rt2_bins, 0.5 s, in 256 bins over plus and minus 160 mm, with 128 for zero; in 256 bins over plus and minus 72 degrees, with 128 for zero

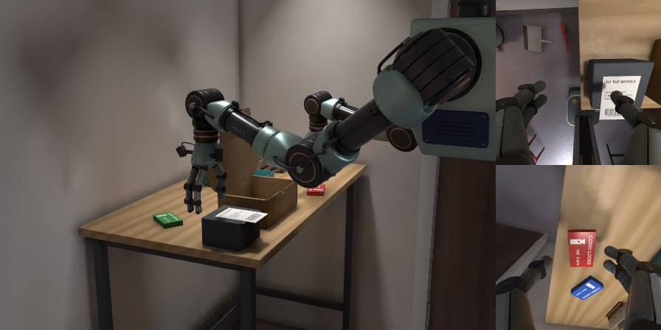R 580 -493 76, 5 -15 -99, 93 38 -1, 77, tips 0 -48 145, 12 46 147, -12 46 147. L 614 98 134, 0 0 -100, 0 -100 0, 96, tips 0 58 146, 12 -56 147, -12 -56 147. Base. Camera -134 1170 537, 49 -84 -24, -86 -51 -1

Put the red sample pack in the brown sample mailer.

0 132 126 127 127 128 126 96 128 128 128 128 128 128 128 128 128 128 128 128 128 128 128 58 128 128 128 128 128 128 128 128 128 128 128 128
